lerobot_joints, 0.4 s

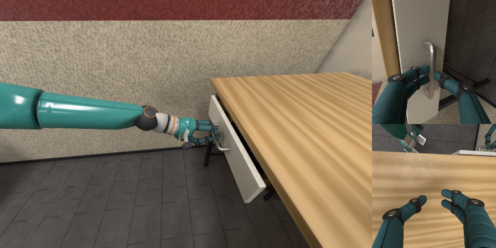R joints 119 90 -125 144 82 -52 38, 298 -251 942, 13 11 -99, 81 57 17, 28, tips 0 -23 146, 12 22 146, -12 22 147. L joints 34 41 -57 80 114 -14 -72, 495 77 715, 47 -74 -47, -25 40 -88, 6, tips 0 7 144, 12 -16 146, -12 -16 146. Torso joints 486. Base. Head 25 42. Camera 183 36 1049, 67 32 -67, 42 -91 0
{"right_j1.pos": 118.7, "right_j2.pos": 89.9, "right_j3.pos": -125.3, "right_j4.pos": 143.8, "right_j5.pos": 81.6, "right_j6.pos": -52.0, "right_j7.pos": 38.4, "right_grip.pos": 22, "right_thumb_x.pos": 0.0, "right_thumb_y.pos": -22.7, "right_thumb_z.pos": 145.5, "right_index_x.pos": 11.5, "right_index_y.pos": 22.3, "right_index_z.pos": 146.4, "right_middle_x.pos": -11.5, "right_middle_y.pos": 21.9, "right_middle_z.pos": 146.6, "left_j1.pos": 34.4, "left_j2.pos": 40.8, "left_j3.pos": -57.0, "left_j4.pos": 79.7, "left_j5.pos": 114.2, "left_j6.pos": -14.5, "left_j7.pos": -72.1, "left_grip.pos": 4, "left_thumb_x.pos": 0.0, "left_thumb_y.pos": 6.8, "left_thumb_z.pos": 144.2, "left_index_x.pos": 11.5, "left_index_y.pos": -15.9, "left_index_z.pos": 145.9, "left_middle_x.pos": -11.5, "left_middle_y.pos": -15.9, "left_middle_z.pos": 146.3, "t1.pos": 485.7, "forward.pos": 0.0, "left.pos": 0.0, "turn_left.pos": 0.0, "pan.pos": 25.1, "tilt.pos": 41.9}

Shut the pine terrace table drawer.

{"right_j1.pos": 118.6, "right_j2.pos": 89.8, "right_j3.pos": -125.2, "right_j4.pos": 143.7, "right_j5.pos": 81.7, "right_j6.pos": -51.9, "right_j7.pos": 38.3, "right_grip.pos": 22, "right_thumb_x.pos": 0.0, "right_thumb_y.pos": -23.8, "right_thumb_z.pos": 145.7, "right_index_x.pos": 11.5, "right_index_y.pos": 22.9, "right_index_z.pos": 146.7, "right_middle_x.pos": -11.5, "right_middle_y.pos": 22.3, "right_middle_z.pos": 146.9, "left_j1.pos": 35.9, "left_j2.pos": 39.3, "left_j3.pos": -57.6, "left_j4.pos": 77.8, "left_j5.pos": 113.6, "left_j6.pos": -14.3, "left_j7.pos": -71.2, "left_grip.pos": 0, "left_thumb_x.pos": 0.0, "left_thumb_y.pos": -11.0, "left_thumb_z.pos": 134.4, "left_index_x.pos": 11.5, "left_index_y.pos": -1.1, "left_index_z.pos": 140.1, "left_middle_x.pos": -11.5, "left_middle_y.pos": -0.1, "left_middle_z.pos": 140.4, "t1.pos": 485.8, "forward.pos": 0.0, "left.pos": 0.1, "turn_left.pos": 0.0, "pan.pos": 25.0, "tilt.pos": 41.9}
